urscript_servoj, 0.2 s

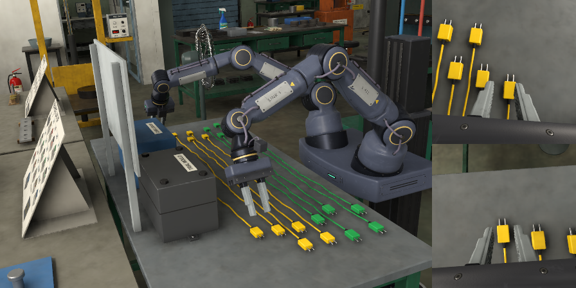R joints 9 55 -9 42 -42 73 83, 638 -489 916, 2 -50 -87, -100 -3 0, 29. L joints -15 51 -29 64 -30 69 99, 599 349 915, -2 50 -87, 100 3 -1, 29. Torso joints 453. Camera 1033 1238 1456, -33 -88 -35, -93 37 -6
servoj([0.1629, 0.9549, -0.1655, 0.7318, -0.7349, 1.2701, 1.4517]) # right
rq_move(188) # right
servoj([-0.2616, 0.8864, -0.5147, 1.1118, -0.5162, 1.2108, 1.7192]) # left
rq_move(188) # left
set_torso([0.453])

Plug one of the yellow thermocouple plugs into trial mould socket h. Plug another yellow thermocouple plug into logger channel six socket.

servoj([0.1701, 0.9810, -0.1687, 0.7312, -0.7344, 1.2489, 1.4590]) # right
servoj([-0.2403, 0.9292, -0.5088, 1.0757, -0.5084, 1.2000, 1.7211]) # left
